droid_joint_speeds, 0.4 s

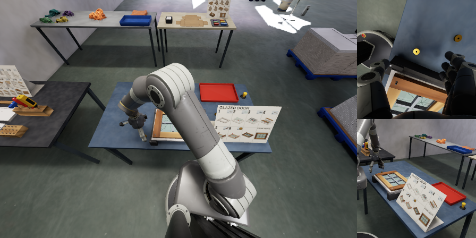R joints -52 44 11 96 -24 48 23, 353 506 920, 0 0 -100, 85 53 1, 136, tips 0 -82 176, 30 79 179, 0 78 178, -30 78 178. Torso joints 825. Base. Head 11 57. Camera 8 171 1681, 53 10 -84, 19 -98 0

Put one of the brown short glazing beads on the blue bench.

[0.39, -0.16, 0.28, 0.17, -0.25, 0.06, -1.20, 0.29, 0.000, 0.023, 0.001, 0.000, -0.039, 0.001, 0.000, -0.040, 0.001, 0.000, -0.040, 0.001, 0.000, 0.000, 0.000, 0.000, 0.00, 0.00]
